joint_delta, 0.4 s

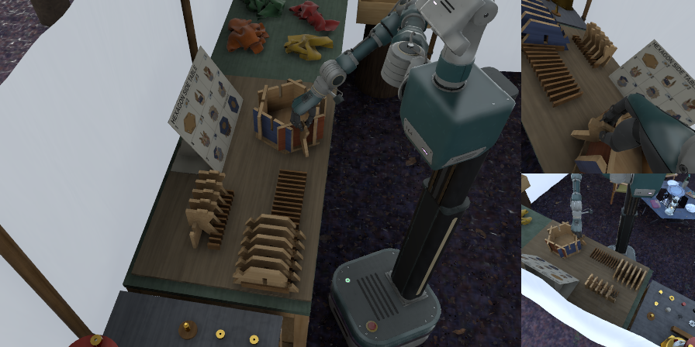R joints 97 131 -138 122 55 -21 9, 224 -429 948, 1 3 -100, 100 -5 0, 7, tips 15 35 125, 24 56 126, 7 57 125, -10 43 56, -22 42 51. Torso joints 862. Base. Camera 739 680 2191, -18 -60 -78, -94 34 -4

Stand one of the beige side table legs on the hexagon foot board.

R509498488493493504502493t503518494i498489496m499493496r500499500l501499500 B500500500
